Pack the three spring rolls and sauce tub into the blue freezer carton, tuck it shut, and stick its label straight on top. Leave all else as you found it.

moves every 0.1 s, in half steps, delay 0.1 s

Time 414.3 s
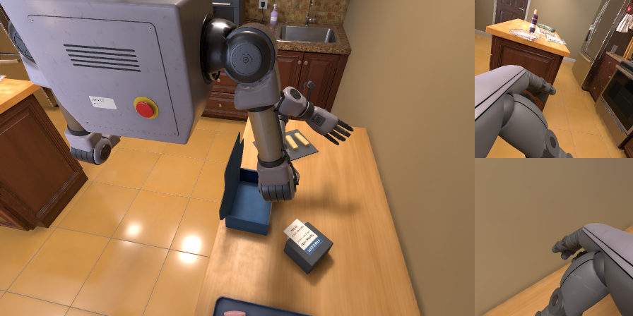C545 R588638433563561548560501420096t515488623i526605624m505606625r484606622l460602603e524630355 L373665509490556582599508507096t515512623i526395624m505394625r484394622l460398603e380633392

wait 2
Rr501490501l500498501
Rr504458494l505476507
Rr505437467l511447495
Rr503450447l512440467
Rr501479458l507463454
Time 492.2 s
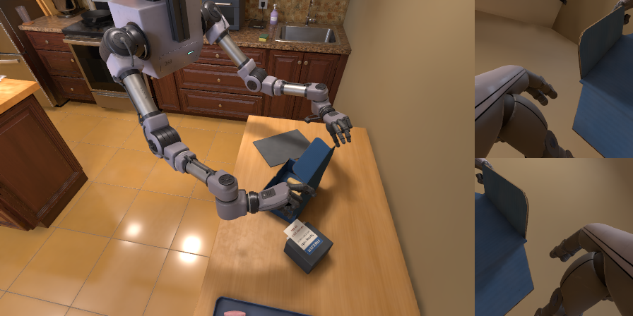C545 R546659358582556489556423529087t515495625i525595627m505600625r489540566l473537560e434639408 L600658430535556424511578562086t515504625i525403625m505403626r489460566l473462559e519641524

R519502524i501507498m500500499 L481504478
R509500524t500505501i501506499m500498500r500500499l500500499 L480502487
R500500521t499500500i501507498m500499500l500501500 L480500495
R494502523t500499500i500501499m500500501 L477500500
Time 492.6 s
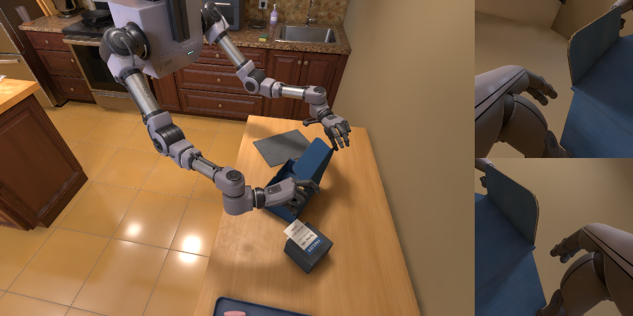C545 R550659362582556489557423529086t514497625i525599626m505597625r489540566l473537559e437639411 L596659426535556425511577562086t515504625i525403625m505403626r489460566l473462559e517641521

R490500524502500499500i500498499m500501500 L474500503t501499500
R487500527i500498500 L470500504
R485500529t503507502m500497500l500500499 L468500505t503496500
R485500534t504514502i500498501m500495500r500500497l500500497 L466500504t505493501
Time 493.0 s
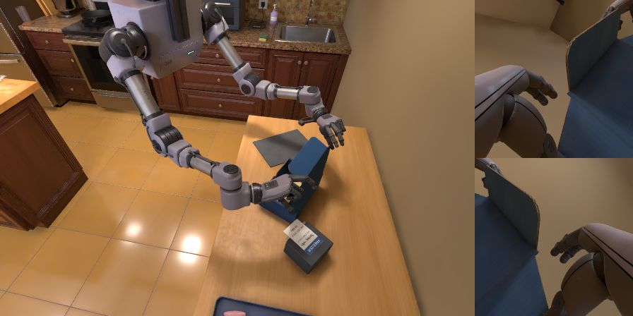C545 R547659366582556489557423529092t511492623i525599626m505597625r489540566l473538560e434644414 L591659427535556425511577563091t511509623i525403625m505403626r489460566l473462559e513646522

R488498539t505516503i500497501m500494500 L461498501t507491502
R490494546i500497501r500500497l500500498 L455494496t508492502
R495494549t505499500i500500499m500505500r500500503l500499502 L454494490t507493502
R502494549t504495499m500506500 L453494482t505493501
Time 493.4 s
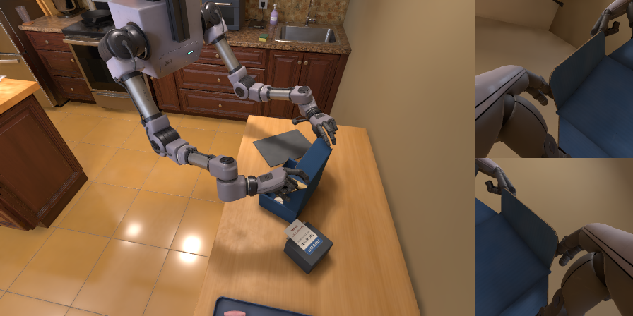C545 R544658374582556489557423529077t513502625i525596627m505591625r489540562l473538557e430650420 L583658427535556425511577563087t515505624i525403625m505403626r489460566l473462559e506651524

R511496547t503494499 L457496473
R521498544t503497500 L463498467t502496501
R521508538499500498500t503499500 L470508469498502499500t501497501
R514522527499500496500t503501500 L477524479497502497500t500497501
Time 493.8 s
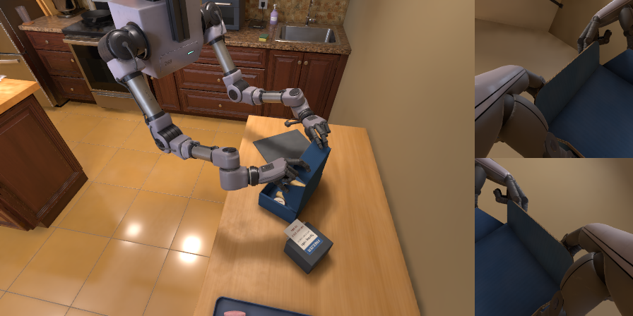C545 R547658383582556489557423529089t515493624i525597625m505597625r489540566l473537559e431653429 L575658422535556425511577563085t518503624i525403625m505403626r489460566l473462559e498654520

R498532521496500493500t503502500 L478534496494500495500
R482532524495500491500t502503500 L472532510493500491500t500498500
R471528529493500490500t502503501 L467528522493500490500t500499500i500502500
R467524530493500490500t502503501 L463524525493500490500t500501500
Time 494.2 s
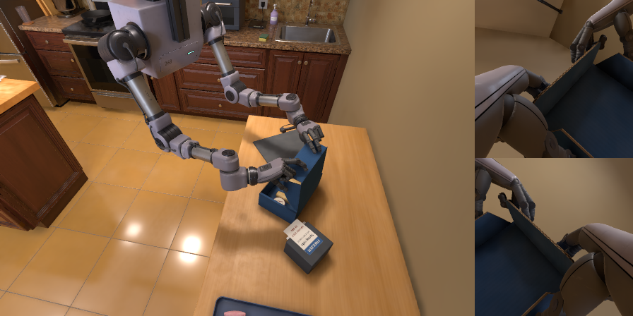C545 R546663388585552487553421531088t516494624i525597625m505597625r489540566l473537559e429655433 L570663422537551423515579559084t516501625i525401625m505403626r489460566l473462559e494655521

R467522528492500488500t502503501 L463524525491500490500
R466524526492500488500 L466526526491500490500t501501500i500503501
R465528524493500490500t501503501 L468530528493500490500
R466530520493500490500t501503501 L470532527492500488500i500504501
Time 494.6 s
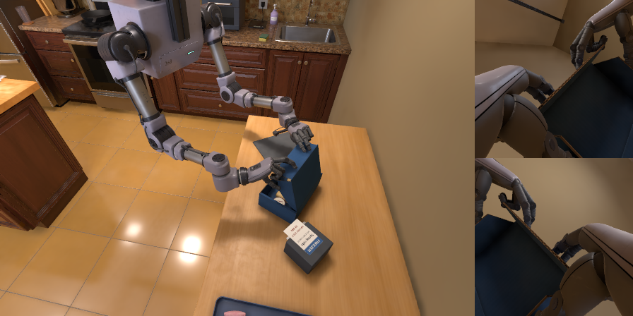C545 R539667393589543484546419536087t516495624i525598625m505597625r489540566l473537559e421659436 L564667427541543420521581555086t515503625i525401625m505403626r489460566l473462559e488660528

R468532518493500490500t501503501 L472534527493500490500
R467534514493498490500 L477536528493500490500
R468534511493498491500i500498501 L481536528493502491500i499505501
R471532508496500493500 L485536529496500493500i499506501
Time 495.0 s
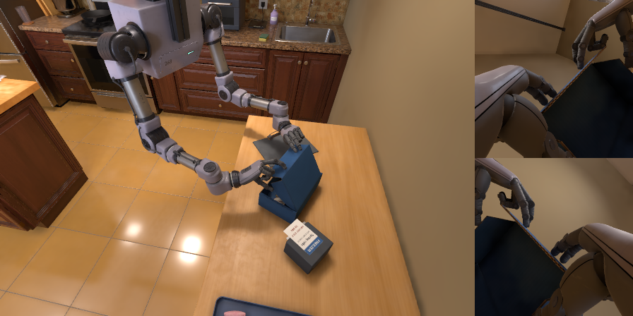C545 R532674397592536482540418541086t516497625i525599625m505597625r489540566l473537559e413661437 L558673432544536418527582550087t515503625i525401625m505403625r489460566l473462559e485662535

R480522504496500495500t500502500i500497501 L490526522496500495500t501500500
R490514501t499499499 L495516512499500498500t499501500i499506501
Ri500497500 Li499506501
Ri500497500
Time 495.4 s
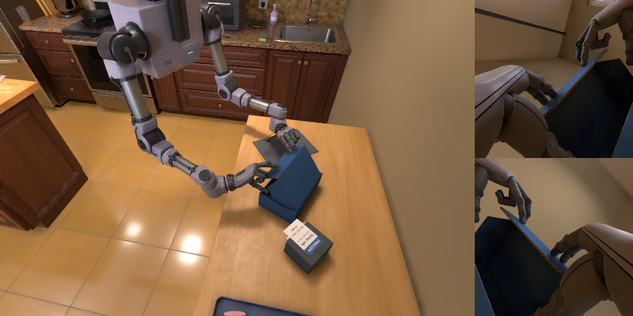C545 R529677398593533482538418543085t516498625i525598626m505597625r489540566l473537559e409662437 L556677435545533417530582548086t516504625i525402625m505402625r489460566l473462559e485662539

R500500500t499499500i500497500
hold
L505494503t500502500i500502501m500498500
L514478506503500503500
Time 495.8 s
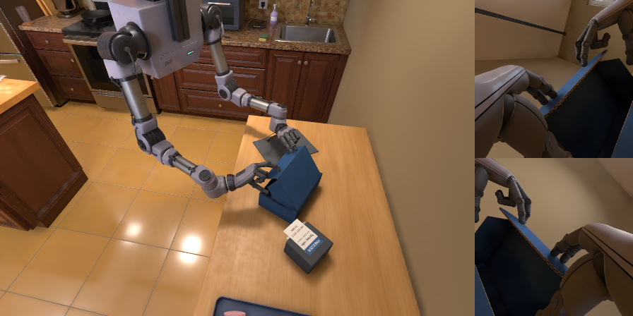C545 R529677397593533482538418543085t515497624i525597625m505597625r489540566l473537559e410662436 L556677435545533417530582548087t515504625i525403625m505402625r489460566l473462559e485662539

L529456506506500507500i500501501
Ri500498501 L544438500508500512500i500499500
L558432485511502518500i500497499
L574436462513506525500i500497499
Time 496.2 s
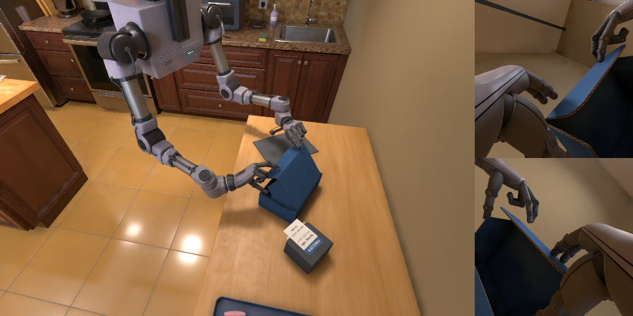C545 R528677398593533482537418542086t515497624i525598625m505597625r489540566l473537559e409662436 L563668436542539418525582552089t515506625i525403626m505400625r489460566l473462559e487662539

L575448441517510530500
L555462430518510532500
L524476422518510532500i500499500
L488494414518510532500
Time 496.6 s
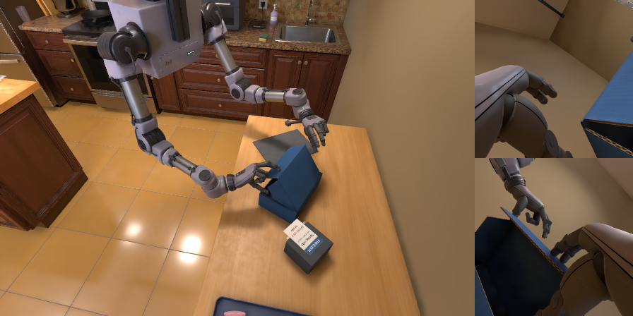C545 R529677397593533482537417542086t515497624i525598626m505597625r489540566l473537559e409662436 L575659424526556421511579560090t515506625i525401625m505400625r489460566l473462559e501654525

Ri500497500 L465504408517510530500
L456508411517510529500
L461512428512508521500
Ri500496501 L469518449508504514500
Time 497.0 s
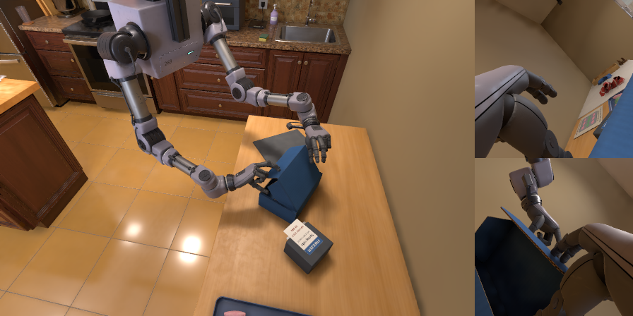C545 R529677397593533482537417542086t515497624i525598625m505597625r489540566l473537559e409662436 L568660406507568427500573569091t515506625i525400625m505400625r489460566l473462559e503645508

R496496499501500502500 L476528467504502507500
R484480496504500505500 L479534479
R472466498507496510500 L485538485
R465464508513492517500 L491540492
